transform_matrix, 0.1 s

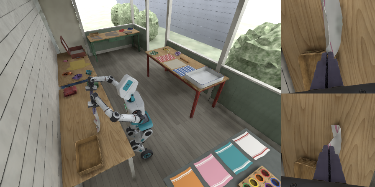R 531 -228 384, 24 16 -96, -97 -6 -25, 1. L 514 48 381, 26 -7 -96, -97 -6 -25, 2. Base. Camera 295 1222 1506, -21 -74 -64, -95 32 -5
right matrix: 0.095 -0.965 0.243 0.531 -0.986 -0.058 0.155 -0.228 -0.136 -0.254 -0.958 0.384; gripper: 0.001
left matrix: 0.039 -0.966 0.256 0.514 -0.996 -0.059 -0.071 0.048 0.084 -0.252 -0.964 0.381; gripper: 0.002
base: 0.000 0.000 0.000

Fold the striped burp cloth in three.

right matrix: 0.101 -0.953 0.284 0.544 -0.986 -0.057 0.158 -0.229 -0.134 -0.296 -0.946 0.405; gripper: 0.000
left matrix: 0.035 -0.954 0.298 0.527 -0.996 -0.059 -0.069 0.050 0.083 -0.294 -0.952 0.402; gripper: 0.005
